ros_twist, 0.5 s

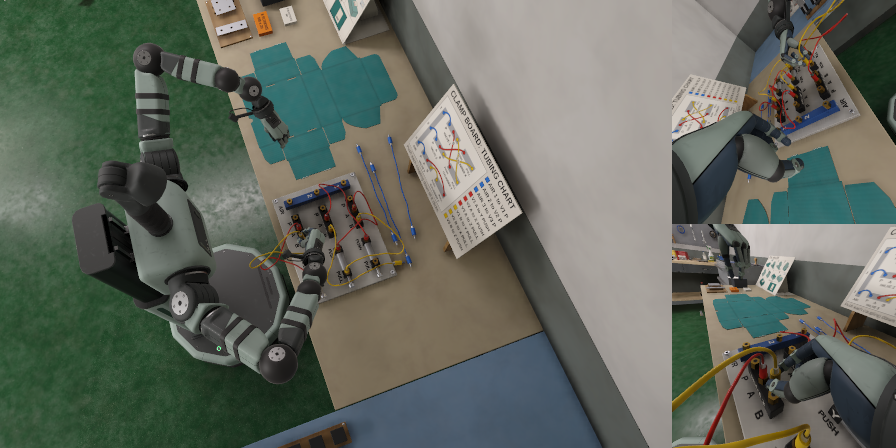R 399 -65 908, -39 56 -73, 80 60 4, 4, tips 12 27 104, 13 49 106, 6 38 55, -8 35 49. L 421 227 987, -1 0 -100, -45 89 0, 13, tips 12 -22 104, 13 -57 106, 6 -37 62, -8 -34 55. Base. Camera 389 -598 2408, 8 33 -94, 94 -33 -4

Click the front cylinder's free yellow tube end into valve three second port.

right_twist: {linear: {x: 0.005, y: 0.007, z: -0.046}, angular: {x: -0.01, y: 0.07, z: 0.00}}
right_gripper: {position: 0.000}
right_thumb: {thumb_x: 0.000, thumb_y: 0.000, thumb_z: 0.000}
right_index: {index_x: 0.000, index_y: 0.000, index_z: 0.000}
right_middle: {middle_x: 0.000, middle_y: 0.000, middle_z: 0.000}
right_ring: {ring_x: 0.000, ring_y: 0.000, ring_z: 0.000}
left_twist: {linear: {x: 0.000, y: 0.000, z: 0.000}, angular: {x: 0.00, y: 0.00, z: 0.00}}
left_gripper: {position: 0.013}
left_thumb: {thumb_x: 0.000, thumb_y: 0.000, thumb_z: 0.000}
left_index: {index_x: 0.000, index_y: 0.000, index_z: 0.000}
left_middle: {middle_x: 0.000, middle_y: 0.000, middle_z: 0.000}
left_ring: {ring_x: 0.000, ring_y: 0.000, ring_z: 0.000}
cmd_vel: {linear: {x: 0.000, y: 0.000}, angular: {z: 0.000}}
